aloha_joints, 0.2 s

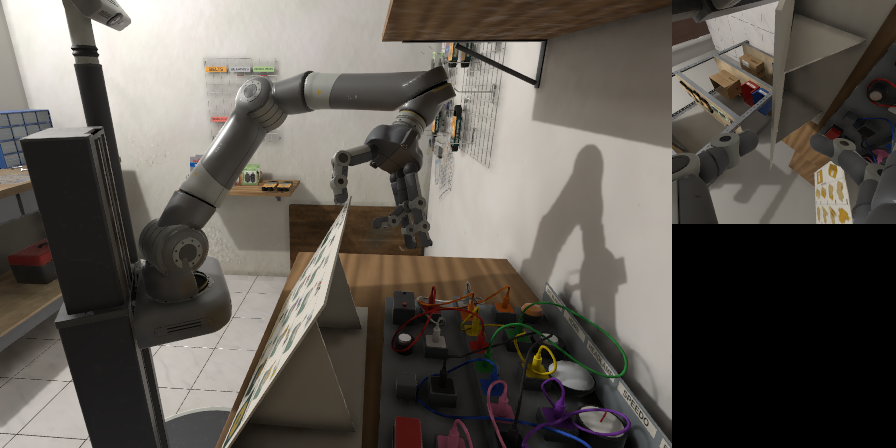R joints -25 38 -80 82 -51 125 -85, 376 -306 1132, -66 -28 -70, 75 -35 -56, 59, tips 0 -42 166, 30 124 157, 0 41 169, -30 123 159. Torso joints 610. Base. Camera 86 -882 1336, 37 87 -34, 92 -39 0
[-0.436, 0.665, -1.390, 1.437, -0.890, 2.174, -1.486, 0.39, 0.000, -0.042, 0.166, 0.030, 0.124, 0.157, 0.000, 0.041, 0.169, -0.030, 0.123, 0.159, 0.610, 0.000, 0.000, 0.000]

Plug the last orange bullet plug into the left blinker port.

[-0.628, 0.654, -1.449, 1.460, -0.859, 2.132, -1.291, 0.39, 0.000, -0.043, 0.167, 0.030, 0.125, 0.157, 0.000, 0.041, 0.169, -0.030, 0.125, 0.156, 0.610, 0.000, 0.000, 0.000]
